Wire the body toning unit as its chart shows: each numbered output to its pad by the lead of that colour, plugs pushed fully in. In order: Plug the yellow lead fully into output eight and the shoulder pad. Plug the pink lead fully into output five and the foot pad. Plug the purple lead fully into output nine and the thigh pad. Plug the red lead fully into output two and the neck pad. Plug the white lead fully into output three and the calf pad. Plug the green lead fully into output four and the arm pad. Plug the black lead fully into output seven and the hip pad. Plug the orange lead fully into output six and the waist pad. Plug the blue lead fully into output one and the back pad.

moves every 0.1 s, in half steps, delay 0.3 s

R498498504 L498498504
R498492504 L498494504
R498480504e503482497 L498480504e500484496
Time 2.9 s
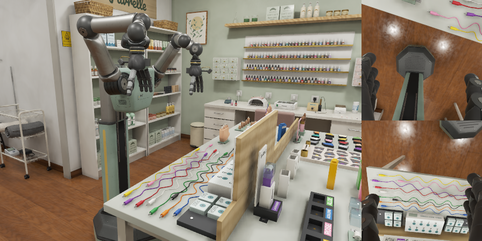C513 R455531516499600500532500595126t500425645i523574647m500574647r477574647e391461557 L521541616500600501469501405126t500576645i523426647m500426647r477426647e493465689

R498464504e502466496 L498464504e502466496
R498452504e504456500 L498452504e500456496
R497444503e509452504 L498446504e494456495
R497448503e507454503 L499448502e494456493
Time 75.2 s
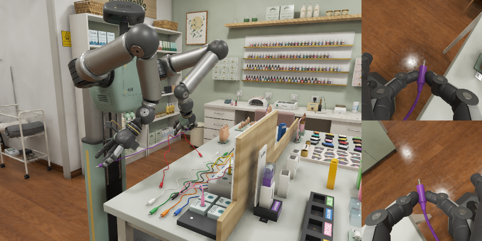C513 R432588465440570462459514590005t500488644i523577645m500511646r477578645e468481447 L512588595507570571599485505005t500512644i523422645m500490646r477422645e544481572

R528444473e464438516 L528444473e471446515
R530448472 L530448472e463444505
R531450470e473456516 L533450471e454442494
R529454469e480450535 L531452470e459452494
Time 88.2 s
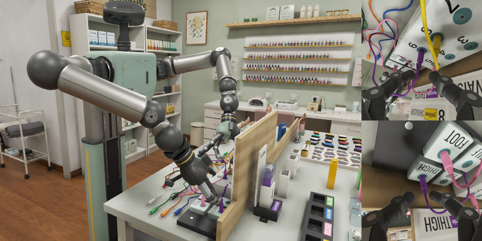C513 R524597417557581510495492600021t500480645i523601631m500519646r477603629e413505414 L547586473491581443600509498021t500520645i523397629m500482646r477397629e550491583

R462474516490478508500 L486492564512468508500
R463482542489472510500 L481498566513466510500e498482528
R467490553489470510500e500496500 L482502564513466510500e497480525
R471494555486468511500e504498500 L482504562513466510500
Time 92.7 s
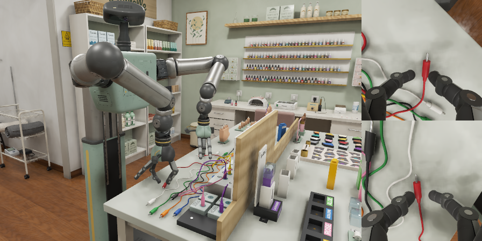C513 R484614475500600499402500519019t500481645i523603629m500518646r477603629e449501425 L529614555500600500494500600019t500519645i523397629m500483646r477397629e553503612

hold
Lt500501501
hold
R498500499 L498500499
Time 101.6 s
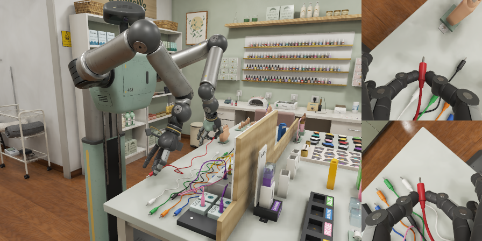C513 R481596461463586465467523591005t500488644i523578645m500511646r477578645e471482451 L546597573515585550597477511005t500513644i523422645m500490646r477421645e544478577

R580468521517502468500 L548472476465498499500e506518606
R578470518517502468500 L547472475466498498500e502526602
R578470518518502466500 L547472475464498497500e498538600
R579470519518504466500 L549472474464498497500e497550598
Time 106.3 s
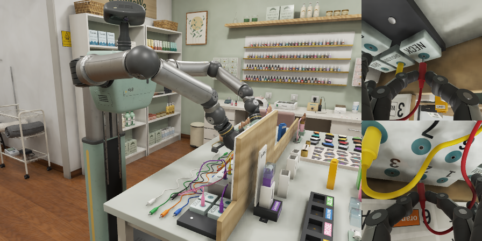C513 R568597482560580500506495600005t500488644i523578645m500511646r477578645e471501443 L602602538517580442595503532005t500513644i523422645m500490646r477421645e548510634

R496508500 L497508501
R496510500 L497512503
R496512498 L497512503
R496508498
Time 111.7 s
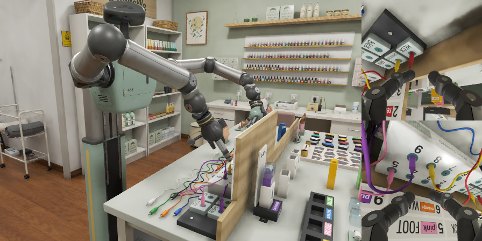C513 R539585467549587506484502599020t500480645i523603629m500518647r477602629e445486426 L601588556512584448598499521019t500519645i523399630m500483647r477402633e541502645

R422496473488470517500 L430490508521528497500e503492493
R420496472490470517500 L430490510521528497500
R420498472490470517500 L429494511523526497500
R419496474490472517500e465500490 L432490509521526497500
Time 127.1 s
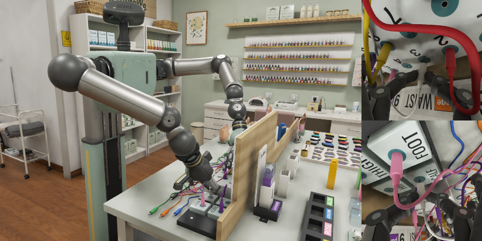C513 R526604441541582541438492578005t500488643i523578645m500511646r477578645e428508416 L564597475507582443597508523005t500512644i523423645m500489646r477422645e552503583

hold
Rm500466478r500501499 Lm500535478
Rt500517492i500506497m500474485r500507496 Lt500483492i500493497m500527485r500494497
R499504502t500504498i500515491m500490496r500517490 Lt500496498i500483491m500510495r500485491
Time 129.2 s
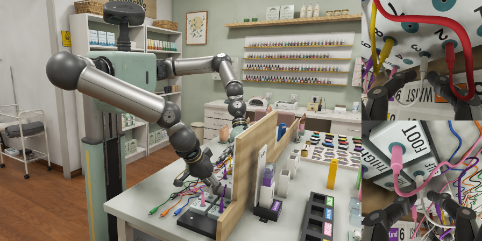C513 R526601441541582541438492578010t500486645i523602629m500513647r477603629e427507416 L564594475507582443597508524011t500515645i523397629m500487647r477396628e552501584

Rt500503498m500495498 Lt500497499m500504498
Rt500509495i500496504m500485492r500497503 Lt500492496i500503502m500514493r500504503
Rt500517491i500494505m500474486r500494505 Lt500486492i500506505m500522487r500506505
Rt500519491m500473486r500492506 Lt500482491i500506505m500526486r500506505
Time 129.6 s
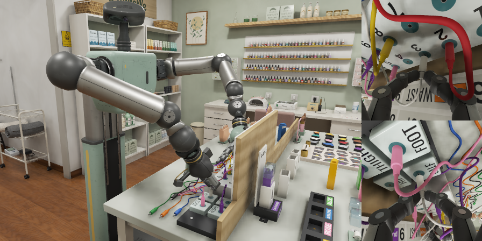C513 R526601441541582541438492578003t500490646i523602629m500511648r477603629e427507416 L564594475507582443597508524004t500512646i523397629m500490647r477397629e552501584

Ri500494505r500493505 Li500506505r500506505
R497506501i500494505r500494505 L498504504i500506505r500506505
R496514500t500515493i500493505m500477488r500493504 L498512504i500507505r500507505
R494520499t500513494i500493505m500479490r500493504 L499520506i500507505r500507505
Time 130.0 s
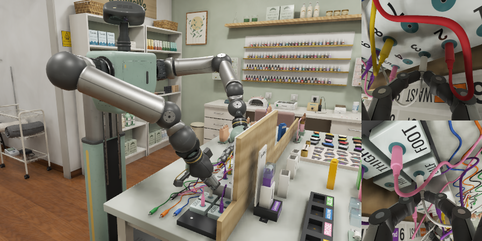C513 R526601441541582541438492578000t500491645i523597634m500509646r477598633e427507416 L564594475507582443597508524001t500510644i523402633m500492646r477402633e552501584

R494526499t500514493m500477488r500493504 L499526506t500484492i500506504r500507504
R494532499t500516493i500496503m500474487r500493504 L501532507i500506504r500507504
R492536498t500516492i500497502m500473485r500493504 L499536506
Ri500499500m500473486r500493504 L499536506m500525487r500507504
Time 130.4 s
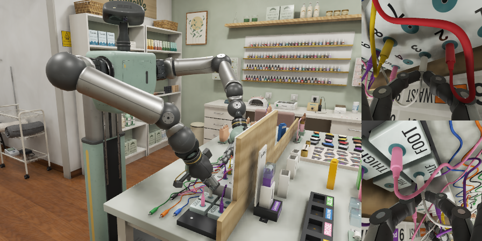C513 R526602441542581541438493578000t500492644i523590639m500510647r477588640e427508416 L564595475508581442597507524001t500510644i523410639m500492646r477409638e552502584

Ri500501499r500494503
R489528499
hold
hold
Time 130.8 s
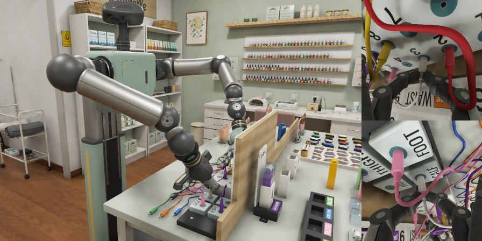C513 R526603441542581541438493578000t500493643i523585642m500510647r477581644e427509416 L564596475508581441597508524001t500509644i523415642m500491646r477413641e552504584

hold
hold
hold
hold
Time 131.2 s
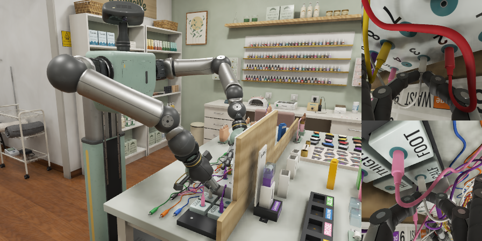C513 R526603441542581541438493578000t500493643i523584643m500510647r477578645e427509416 L564596475508580441597508524001t500509644i523415642m500491646r477415642e552504584

hold
hold
R491520500t500513494i500506496m500475488r500502499 L498518505t500487494i500498498m500522489r500502501e498498490
R493512501t500503498i500507495m500488494r500511494 L498508505t500496498i500492495m500511495r500494496
R496506500t500492501i500513491m500502499r500514492 L495498511t500506500i500485489m500497499r500487491
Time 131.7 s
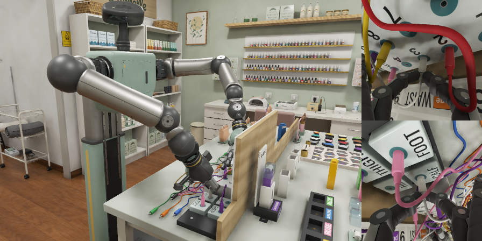C513 R526603441542581541438493578000t500493643i523584643m500510647r477578645e427509416 L564596475508581441597508524001t500509644i523415642m500491646r477415642e552504584

R495496498t500488501m500507500r500518489 L494486517t500509501i500485489m500492500r500484488
R484486491t500487501i500511492m500508500r500516489 L499472526t500510501m500490501r500485489
R479476484t500490501i500504497m500507500r500511491 L505458528t500509501i500493494m500492501
R485472475t500496501i500504496m500503500r500506495e490482498 L510452531t500507501m500497501r500496497
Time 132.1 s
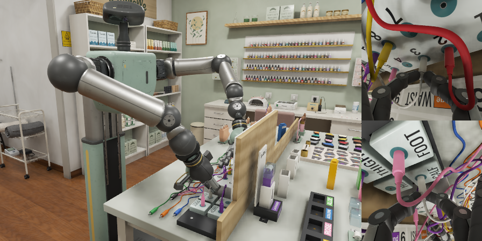C513 R526603440541582541438492578006t500488644i523593638m500513646r477591638e427508416 L564595476507582443597508524007t500513644i523404635m500489645r477406635e552502585

R495472467i500504496m500501500e502480501 L516452532t500503500i500498498
R502470461m500499500r500503497 L519456544505506498500t500499500r500501501
R503468460t500501500i500504497r500502498 L515462559510512498500e495462535
R495466458497498503500 L503478580515518496500e492462541
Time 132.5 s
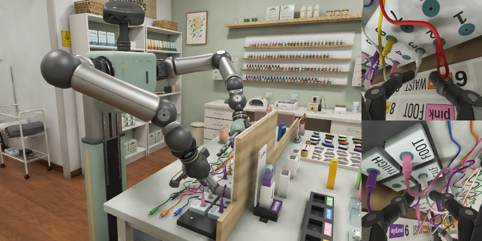C513 R523598436541582541438492578021t500480645i523597634m500519646r477600631e424505415 L565587482508582443597508524022t500521645i523398629m500482647r477396628e552497590

R481464460491496505500r500502498 L492490595519526493500t500498500e492466542
R457472483485490509500i500504496 L485500601523530493500e492474542
R438480505481486513500i500504496r500503497e482478501 L485500601523528493500e495490540
R429486516477484516500e480482500 L486502602522528495500e494492541
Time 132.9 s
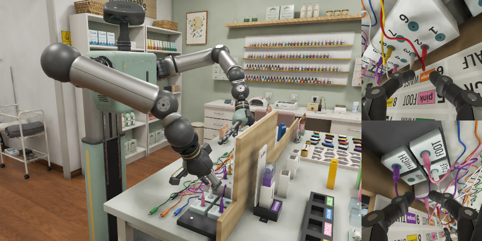C513 R522591425539583539437493577019t500481645i523599633m500518646r477601631e423500416 L567581499503587451599502511020t500520645i523397629m500482647r477397629e551488603

R430488519477484516500e482482501 L487502600522530495500e493496539
R428488518475484517500e482486501 L487504600525530494500e494500537
R428488518475484517500 L485502601525528494500e493498534
R428488518477484516500 L486500599523528493500e493502534
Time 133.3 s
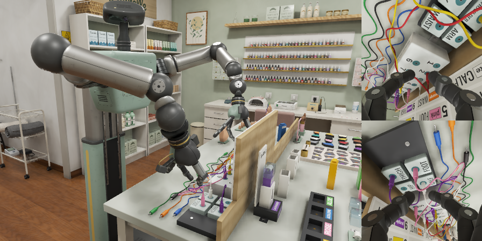C513 R508587426526592529429498571019t500481645i523599632m500518646r477601631e417495415 L564581520498594466599498489019t500519645i523397629m500482647r477397629e549485613

R428492518477484516500 L486504599523528493500e492502532
R428498518476484518500 L485506601525528494500
R433508518477484516500 L485510594522528495500
R443528514481486513500 L487526582520524494500
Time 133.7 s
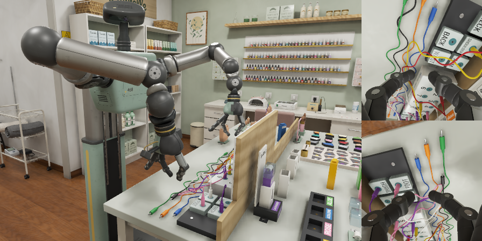C513 R492585430512598514421501561019t500481645i523599632m500518646r477601631e412491416 L561582542498598483594497467019t500519645i523397629m500482647r477397629e547485623

R458544509486490511500 L491542564515518496500
R477554507 L494556541510512498500e510536502
R492554503 L497562521507506499500e516542494
R497554501499500502500 L498562508e516542490
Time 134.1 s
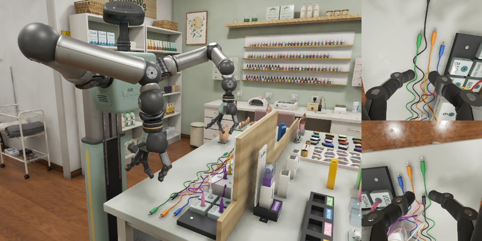C513 R479590432501600501415501553019t500481645i523599632m500518646r477601631e412491416 L558587560500600497587499451019t500519645i523397629m500482647r477397629e545486629

R497552501e516538494 L497560501e514548489
R497546501e509540495 L497554501e512542492
R497538501e506534496 L497546501e510538493
R499520502 L497524501
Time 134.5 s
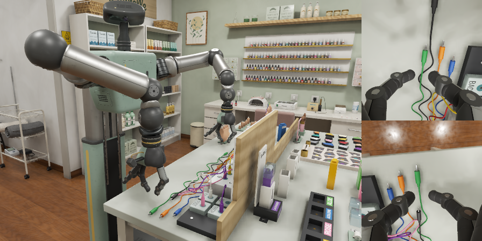C513 R478601432499600499415500552019t500481645i523599632m500518646r477601631e415494415 L558599563500600500585500448019t500519645i523397629m500482647r477397629e548493628

L497508501
hold
hold
hold
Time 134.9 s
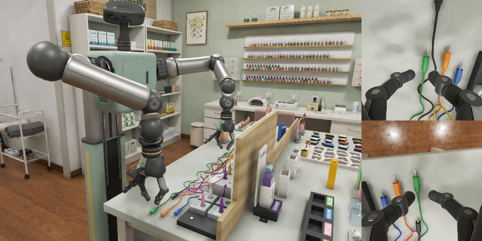C513 R478608432500600500415500552019t500481645i523599632m500518646r477601631e416501414 L558607563500600500586500448019t500519645i523397629m500482647r477397629e549501627

L499498502
R498498499
hold
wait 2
R498514499 L499514502500504500500
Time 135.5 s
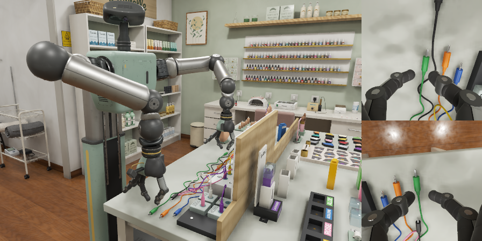C513 R478608432500600500415500552019t500481645i523599632m500518646r477601631e416501414 L558607563500600500586500448019t500519645i523397629m500482647r477397629e549501627

R501528498500498500500e510524498 L499526502500508500500
R501530498e505530498 L498530504500508500500e505520494
R499526497e503524499 L500524500498506499500e503526499
R498522499 L497522503e501526503
R499514502 L497514501e502518501
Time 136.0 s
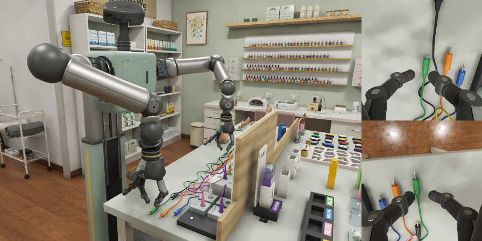C513 R478612432499600500414500552019t500481645i523599632m500518646r477601631e417505414 L558611563500600500584500445019t500519645i523397629m500482647r477397629e550503626

R497508501 L497508501e502514496
hold
R497506503
hold
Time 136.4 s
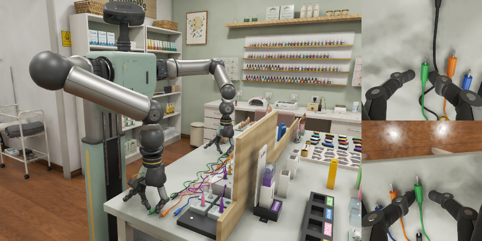C513 R479615431500600499414500552019t500481645i523599632m500518646r477601631e417507414 L558615563500600500582500443019t500519645i523397629m500483647r477397629e550507627

Rt500499500
R497504503
R497500503r500502498 L499500502
Rt500503500m500497500 L499498502t500497500m500504500
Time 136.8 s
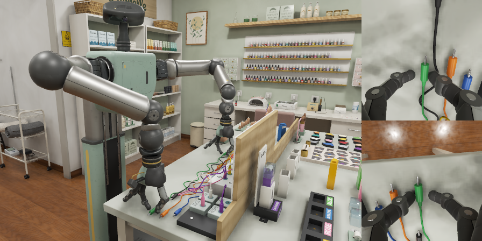C513 R479616431500600499414501552019t500481645i523599632m500518646r477601631e417507414 L558615563500600500582500443019t500519645i523397629m500482646r477397629e550507627

Rt500504500m500496500 Lt500495500m500505500
hold
Rt500504500m500496500 Lt500495500m500505500
Rt500504500m500496500 Lt500498499i500501501m500504499
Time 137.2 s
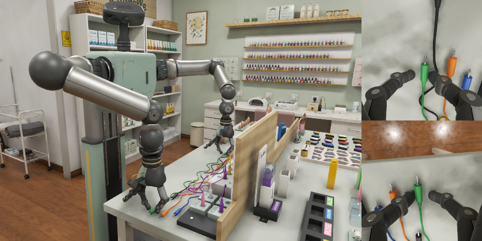C513 R479615431500600499414500552017t500481645i523599632m500517646r477600631e417507414 L558615563500600500582500443017t500518645i523397629m500484647r477397629e550507627

R497500501t500500501i500504497m500500501 Lt500496499i500505505m500507498r500503503
Rt500503499i500502498m500495498r500501499 Li500506505r500506505
Rt500504499i500499501m500494498r500498501 Lt500496499i500506505r500507506
Ri500496504r500497503 Lt500495499i500504504
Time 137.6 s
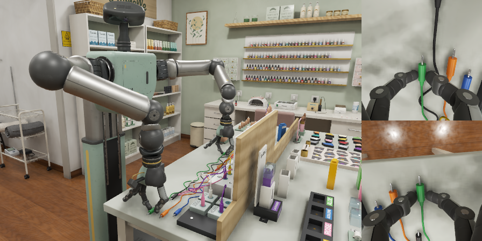C513 R478615432500600499414500552009t500485645i523599632m500512646r477600632e417507414 L558615563500600500583500443009t500514645i523398629m500488647r477397629e550507627

Rt500504499i500494505r500497503 Li500501501r500505504
Rr500498501 Lm500506498r500503502
Ri500496503 Li500501500
Rt500504499i500497502m500495498r500499501
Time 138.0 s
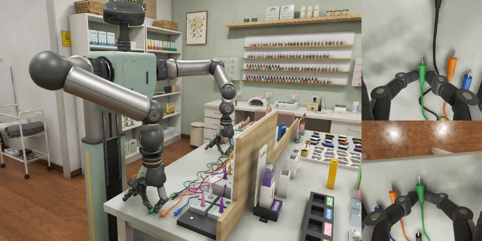C513 R478615432500600500414500552007t500486645i523598633m500510646r477596635e417507414 L558615563500600500583500444007t500513645i523406636m500489646r477404635e550507627

Lt500496498r500503502
Ri500497502 Li500504503r500504503
L496500498i500506504
Ri500497502
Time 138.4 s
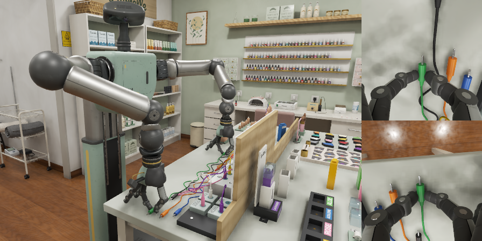C513 R478615432500600500414500552007t500486645i523593637m500511646r477591639e417507414 L558615563500600500583500444007t500513645i523407637m500489647r477407637e550507627

Li500502501r500500499
Li500502501r500499499
Lr500500499
R494500504500502500500i500498501 L496500505500498500500r500503502
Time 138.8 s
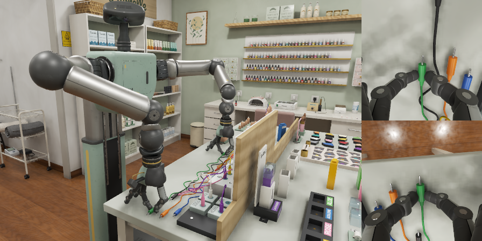C513 R478615432500600500414500552006t500486645i523591639m500511646r477593637e417507414 L558615563500600500583500444007t500513645i523412640m500489647r477410639e550507627

R483500512500508500500 L483500512500490500500
R468500521500516500500 L468500523500480500500
R453500531500524500500i500498501 L456498535500474500500
R444500536500530500500 L449498540500470500500
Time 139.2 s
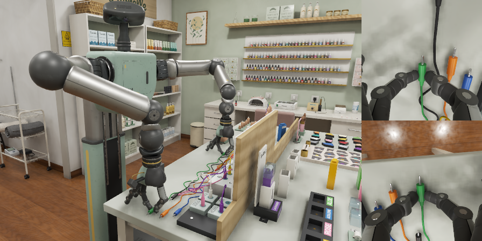C513 R478615432500600499415500553006t500486645i523589640m500511646r477593637e416507414 L557615564500600500583500445007t500513645i523413641m500489647r477411640e550507628

R440500539500532500500 L447500539500468500500
R442500540500532500500 L448500538500468500500e486502531
R445500539498530504500 L448500538504468500500
R446500537497528507500 L448500536509470500500
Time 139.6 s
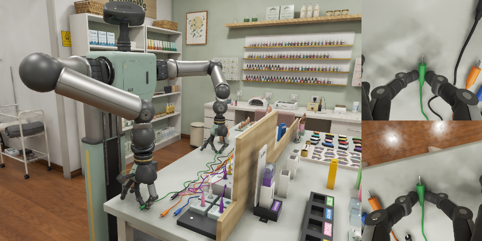C513 R468615439500600499426500568006t500486645i523587641m500511646r477593637e407509413 L548615571500600500593500463007t500513645i523414641m500489647r477413641e546509637

R454500534492524514500 L453500531516474499500
R462502531488518521500 L457500527523480497500
R470502526486512526500 L465502519529486498500
R475504521485508528500e612484516 L471502515531490499500e534486401
